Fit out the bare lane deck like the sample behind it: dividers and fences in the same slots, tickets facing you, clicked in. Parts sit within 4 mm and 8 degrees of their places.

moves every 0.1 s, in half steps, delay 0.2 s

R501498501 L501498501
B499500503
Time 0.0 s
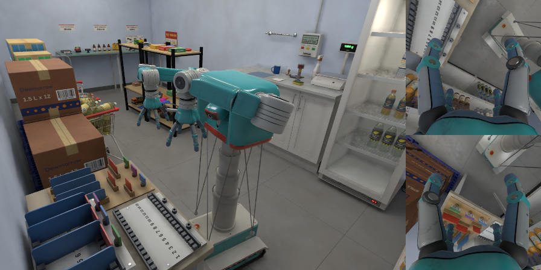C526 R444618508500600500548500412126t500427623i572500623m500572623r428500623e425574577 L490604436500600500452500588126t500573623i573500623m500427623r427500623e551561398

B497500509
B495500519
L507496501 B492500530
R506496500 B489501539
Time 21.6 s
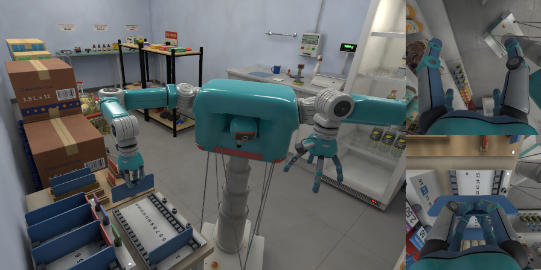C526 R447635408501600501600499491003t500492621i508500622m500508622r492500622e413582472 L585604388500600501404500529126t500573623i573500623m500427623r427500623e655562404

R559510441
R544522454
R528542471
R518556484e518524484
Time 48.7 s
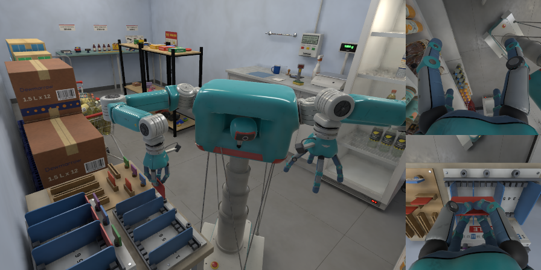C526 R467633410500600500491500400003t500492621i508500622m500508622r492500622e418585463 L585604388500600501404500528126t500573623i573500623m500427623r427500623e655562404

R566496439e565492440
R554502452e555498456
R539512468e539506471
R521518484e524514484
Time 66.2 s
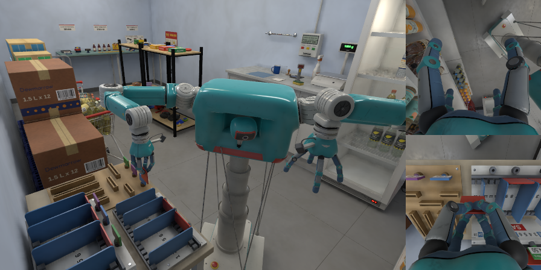C526 R452633427500600500491500400003t500493621i507500623m500509622r492500622e408580484 L585603388500600501404500528126t500573623i573500623m500427623r427500623e655561404

R525514488
R511518497
R504512501
hold
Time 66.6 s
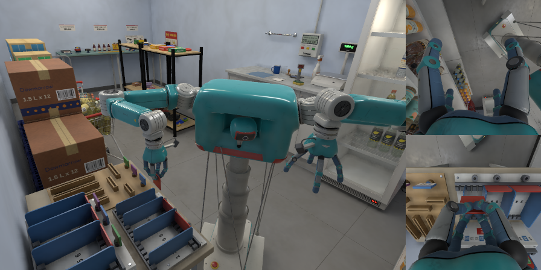C526 R463634421500600500491500400003t500493621i507500623m500509622r492500622e413583472 L585604388500600501404500528126t500573623i573500623m500427623r427500623e655562404

hold
hold
R499498501
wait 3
R501500501497500500500
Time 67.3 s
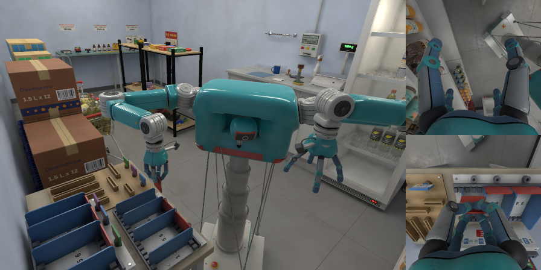C526 R463637421500600499491499400003t500493621i507500623m500509622r492500622e413584472 L585604388500600501404500528126t500573623i573500623m500427623r427500623e655562404

R501502501497498500500
R503502503497498500500
R503504503497498500500
R501508501497498500500
R500512500
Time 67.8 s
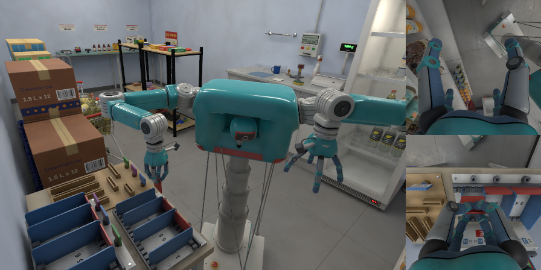C526 R463637421500600498492498400003t500493621i507500623m500509622r492500622e412585473 L585604388500600501404500528126t500573623i573500623m500427623r427500623e655562404

R501516501
R501520501
R501526501
R499534501
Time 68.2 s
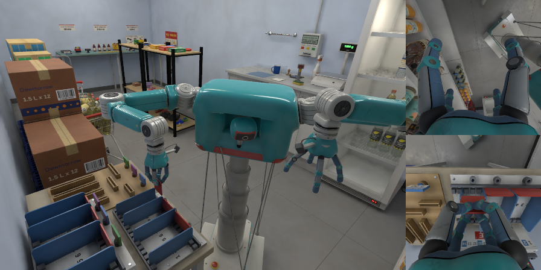C526 R464640421500600497493497400003t500493621i507500623m500509622r492500622e412586473 L585604388500600501404500528126t500573623i573500623m500427623r427500623e655562404

R499538501
R501536501
R501528501t500520485m500468471r532500473
R500522503
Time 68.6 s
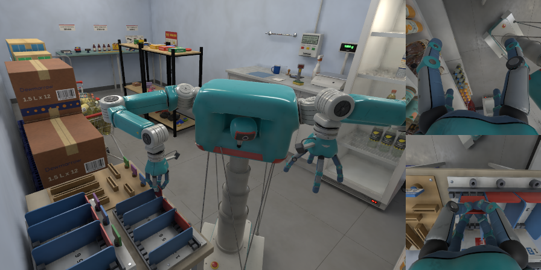C526 R463648421500600497493497400003t500493621i507500623m500509622r492500622e412590473 L585604388500600501404500528126t500573623i573500623m500427623r427500623e655562404

R500518503
R500516500
R500510500
R500504503
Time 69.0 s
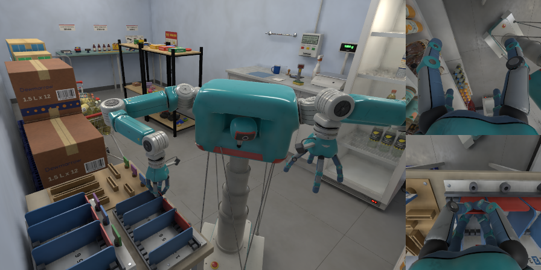C526 R464654421500600497493497400003t500493621i507500623m500509622r492500622e413594473 L585604388500600501404500528126t500573623i573500623m500427623r427500623e655562404

R500502503
hold
hold
R500500503t500511493i481500487m500482487r518500488
Rt500499500i499500500m500499500r501500500
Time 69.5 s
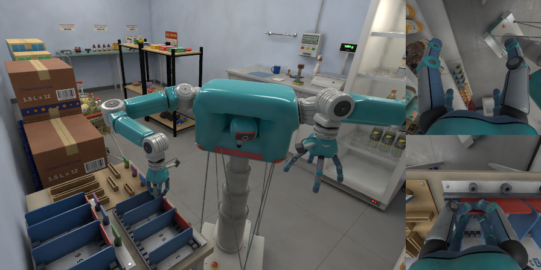C526 R464655421500600496493496400003t500493621i507500623m500509622r492500622e413594473 L585604388500600501404500528126t500573623i573500623m500427623r427500623e655562404

R500498503t500498500i501500500m500501500r499500500
R500496503t500498500i503500500m500503500r497500500
R500486503t500497499i503500499m500503499r497500499
R501472501t500498500
R500450500t500498500i502500500m500502500
R499436501r499500500
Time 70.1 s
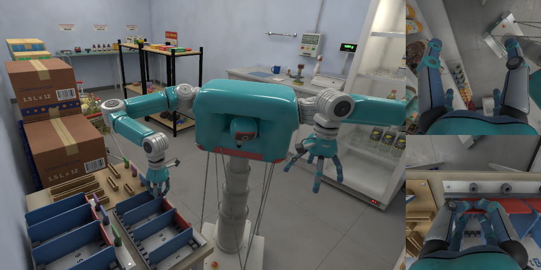C526 R464655421500600497493497400009t500490622i510500623m500511623r489500623e413594473 L585604388500600501404500528126t500573623i573500623m500427623r427500623e655562404

R500444503t500500501i503500500
R501462501t500499501r498500501
R500482500t500498501i503500500m500501501
hold
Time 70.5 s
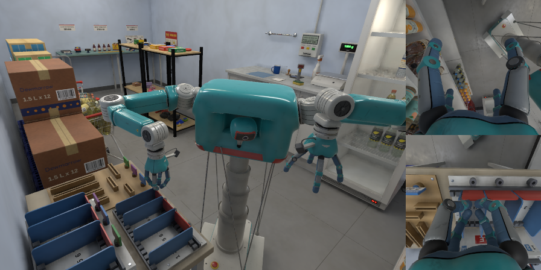C526 R464643421500600496493496400013t500487622i512500623m500513622r487500622e412588473 L585603388500600501404500528126t500573623i573500623m500427623r427500623e655562404

Rm500501501
Rt500499500m500501500
hold
Rt500498501i502500501m500502500r498500501
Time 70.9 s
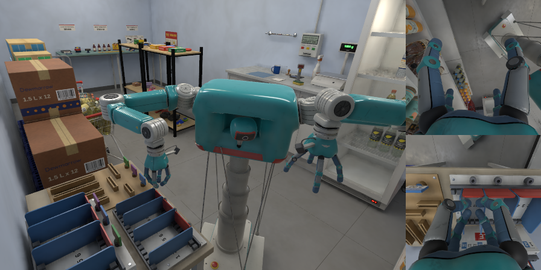C526 R463641421500600497493497400016t500486623i515500623m500515623r486500623e412587473 L585604388500600501404500528126t500573623i573500623m500427623r427500623e655562404

Rt500488504i512500504m500512504r485500504
Rt500469506i544500504m500531506r462500505
Rt500454502i562500496m500548502r434500494
R500496503t500454497i562500488m500547497r435500486
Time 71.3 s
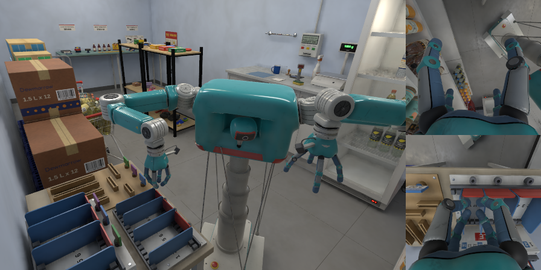C526 R463641421500600497493497400021t500483624i517500624m500517624r483500624e412587473 L585604388500600501404500528126t500573623i573500623m500427623r427500623e655562404

Rt500469494i546500481m500533494
hold
Ri512500491r491500493
Ri507500494r494500495
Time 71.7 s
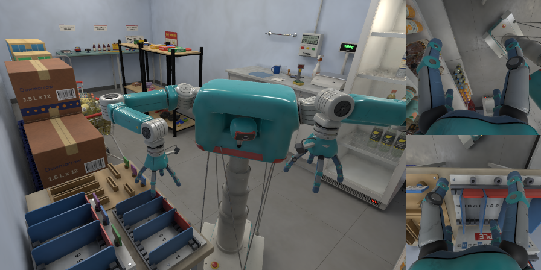C526 R463641421500600497493497400120t500433625i583500619m500566626r416500618e412587473 L585604388500600501404500528126t500573623i573500623m500427623r427500623e655562404

Rr494500495
R497498506500498500500t500510501m500492500
R490498513500496500500t500513500m500488500
R478498529500490500500t500512500m500489500
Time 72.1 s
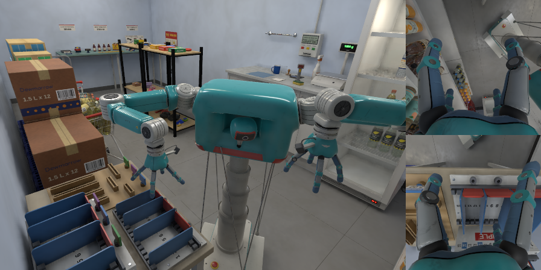C526 R463641421500600497493497400126t500428623i593500611m500572623r406500610e412587473 L585604388500600501404500528126t500573623i573500623m500427623r427500623e655562404

R466498548500484500500t500508499m500490499
R452500565500480500500t500506500m500490500
R441500576501474501500t500505500m500489500e473462598
R436500582501472501500t500505500m500488500
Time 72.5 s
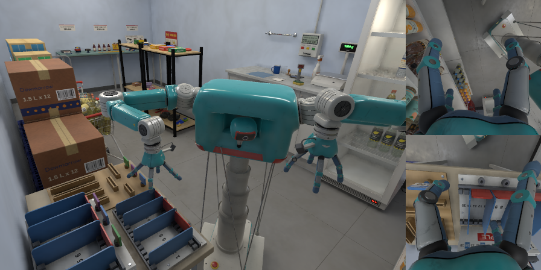C526 R460641425500600497499497400107t500440623i594500611m500561624r403500608e409586481 L585604388500600501404500528126t500573623i573500623m500427623r427500623e655562404

R434500584503472500500t500506500m500489500
R434500584503470500500t500507500m500489500
R436498582500470500500t500508500m500495500
R436498585501470501500t500508500m500495500
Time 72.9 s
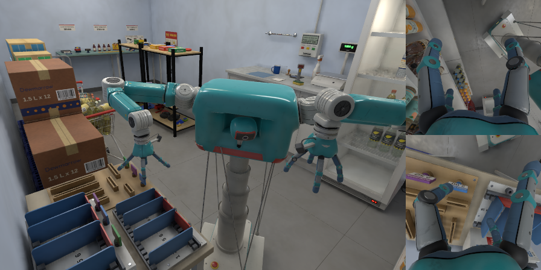C526 R447642442500600497518497402088t500447623i594500611m500548623r403500608e405576504 L585604388500600501404500528126t500573623i573500623m500427623r427500623e655562404

R436500585501472501500t500508500m500497500
R436502582503472500500t500499500m500498500
R434506581503470500500t500507499i501500499m500487497r501500501
R438512577501472501500t500503500i502500498m500499500
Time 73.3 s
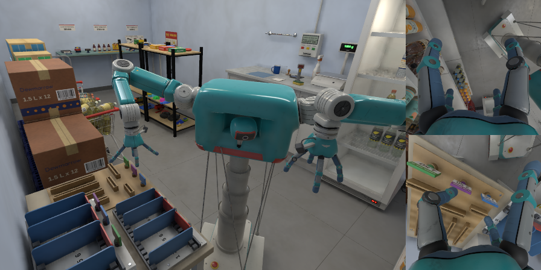C526 R431642463500600498542499409070t500457623i594500611m500540623r403500608e410561527 L585604388500600501404500528126t500573623i573500623m500427623r427500623e655562404

R448516566501476501500t500510499m500489498e532472536
R462516549500480500500t500501500i503500497m500505501
R474512530500486500500r500500499
R485508516
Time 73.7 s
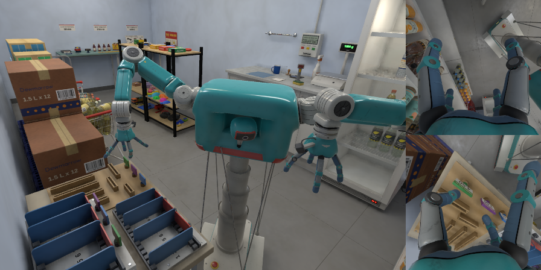C526 R418645480500600500559500419059t500462623i593500611m500534623r404500609e419550538 L585604388500600501404500529126t500573623i573500623m500427623r427500623e655562404

R494502506
hold
Rr498500498
Rr498500498
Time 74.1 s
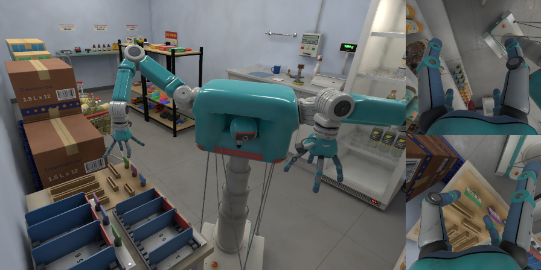C526 R414647484500600500564500423063t500462623i593500611m500538623r407500611e421549540 L585603388500600501404500528126t500573623i573500623m500427623r427500623e655562404

Rr498500498
Rr498500498
Rr496500496
R501500501
R501508501
R501520501
R501532501
R501536501t500504500m500496500
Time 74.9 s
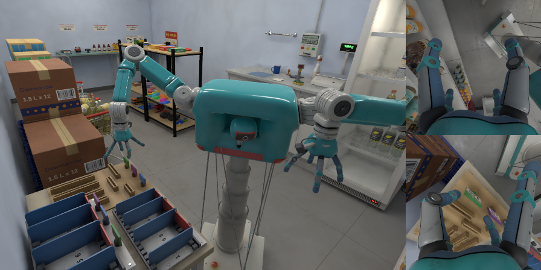C526 R414648484500600500564500423063t500462623i593500611m500538623r408500612e420549539 L585604388500600501404500528126t500573623i573500623m500427623r427500623e655562404

R500532500m500495500
R500524500t500504500m500495500
R499512501t500504500m500495500
Rt500504500m500495500
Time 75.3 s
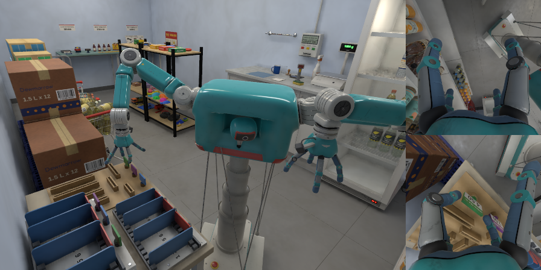C526 R414656484500600500564500423059t500464623i593500611m500536623r408500612e417553536 L585604388500600501404500528126t500573623i573500623m500427623r427500623e655562404

Rt500504500m500495500
R501494501t500504500m500495500
R501486501t500506498i502500498m500489497
R501476501t500520492i500500499m500470486r498500499
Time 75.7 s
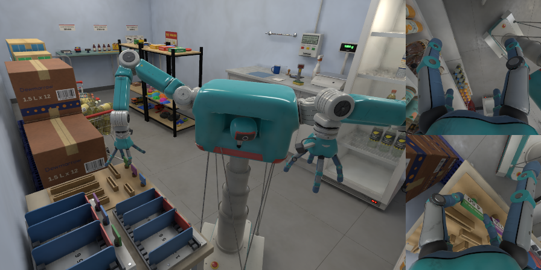C526 R414658484500600500564500423050t500468623i593500611m500532623r408500612e416554535 L585604388500600501404500528126t500573623i573500623m500427623r427500623e655562404

R503460500t500532482i498500502m500456470r501500501
R504448496t500534479i496500503m500455466r504500503
R512446484t500535479i496500503m500455466r506500504
R528450471t500534480i496500503r506500504
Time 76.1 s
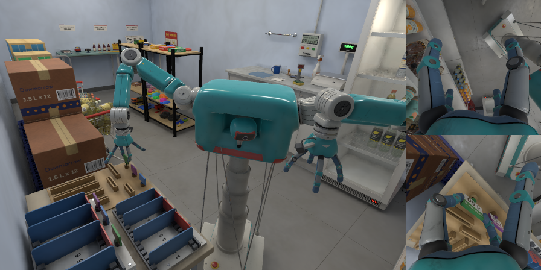C526 R414653484500600500564500423046t500470623i591500613m500529623r407500612e418551537 L585604388500600501404500528126t500573623i573500623m500427623r427500623e655562404

R544462451i495500503m500454466r506500504
R561478433r506500504
R567490426
R569496422i496500502r505500503
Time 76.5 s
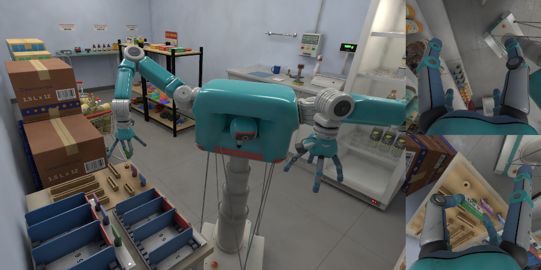C526 R420643477500600500564500423045t500471622i587500616m500529622r414500616e419551538 L585603388500600501404500528126t500573623i573500623m500427623r427500623e655562404

R572498422i495500503
R572498422
R570498423i495500502e473568395
R570498423
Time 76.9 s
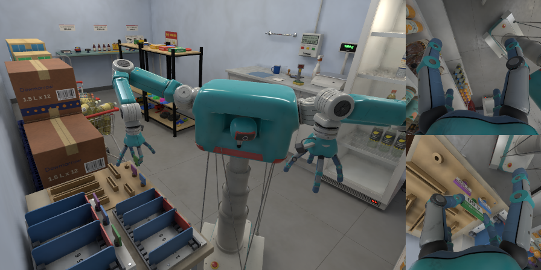C526 R435642460500600500564500423045t500471622i582500619m500529623r419500620e408565522 L585604388500600501404500528126t500573623i573500623m500427623r427500623e655562404

R572496422
R572498422499500499500i498500501r501500500
R570498423
R572498425
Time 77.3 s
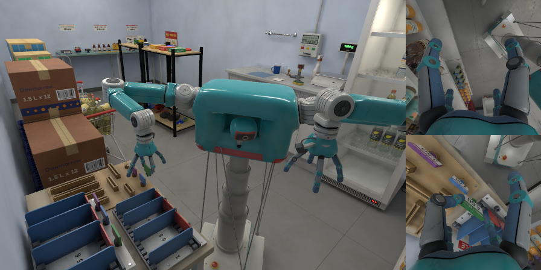C526 R451642442500600500564500423045t500471622i577500621m500529623r420500620e405580497 L585604388500600501404500528126t500573623i573500623m500427623r427500623e655562404

R573498423r502500501
R572498422
R570498423r503500501
R570496423
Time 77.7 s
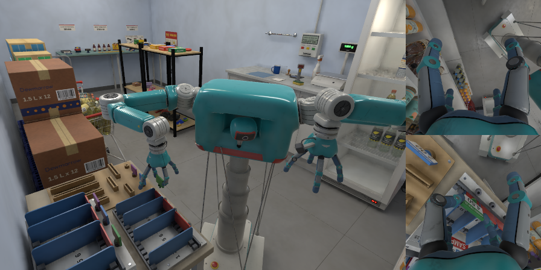C526 R466642424500600500564500423045t500471622i576500622m500529623r422500621e413588473 L585604388500600501404500528126t500573623i573500623m500427623r427500623e655562404

R572496425
R568498429
R558500439
R547504451
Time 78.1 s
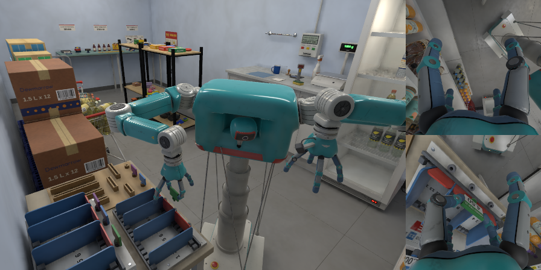C526 R482642407500600500564500423045t500471622i575500622m500529623r425500622e427592453 L585604388500600501404500528126t500573623i573500623m500427623r427500623e655562404

R532522467
R519536480
R508536491
R504524498e504508498
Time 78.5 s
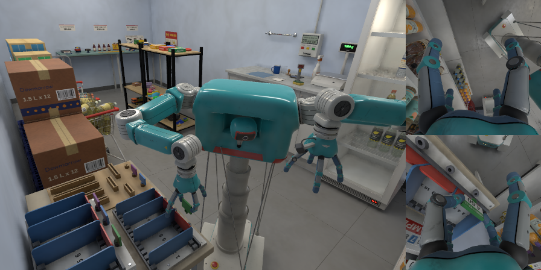C526 R492643396500600500564500423045t500471622i575500622m500529623r425500622e439594443 L585604388500600501404500528126t500573623i573500623m500427623r427500623e655562404

R501512501
hold
hold
hold
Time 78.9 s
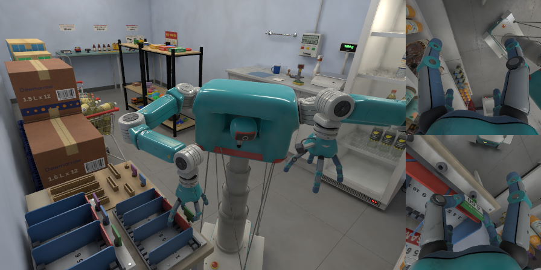C526 R494651394500600500564499423045t500471622i575500622m500529623r425500622e440596443 L585604388500600501404500529126t500573623i573500623m500427623r427500623e655562404

hold
R500502500501500499500
R500506500504500498500
R500510500
R500512500
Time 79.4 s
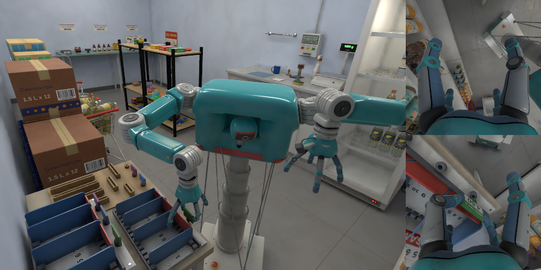C526 R494652394501600500564500423045t500471622i575500622m500529623r425500622e440596443 L585604388500600501404500528126t500573623i573500623m500427623r427500623e655562404

R500512503
R500512503
R501512501
R501512501
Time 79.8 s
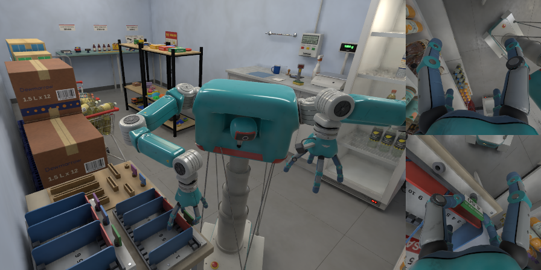C526 R493655394501600501564500423045t500471622i575500622m500529623r425500622e441598443 L585604388500600501404500528126t500573623i573500623m500427623r427500623e655562404

R501516501
R500518503
R500524503
R499530501
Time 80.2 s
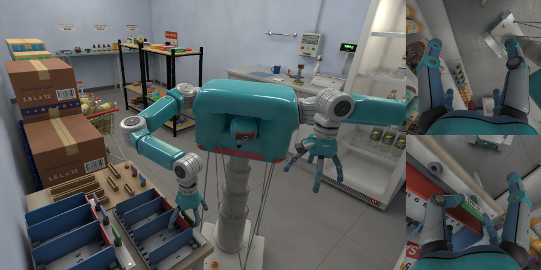C526 R494657393501600501564500423045t500471622i575500622m500529622r425500622e441600443 L585603388500600501404500528126t500573623i573500623m500427623r427500623e655562404

R499530501
R499522501
R499506501m500455468
R499496501
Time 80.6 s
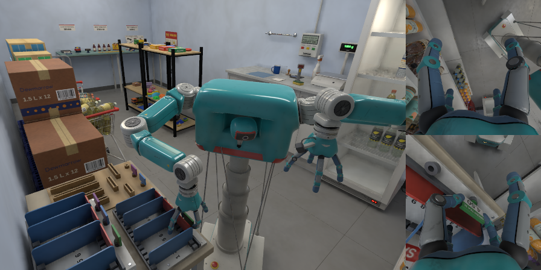C526 R494659393501600501564500423045t500470622i575500622m500528622r425500622e442601443 L585603388500600500404500528126t500573623i573500623m500427623r427500623e655562404

R499496501
hold
hold
R499496501
hold
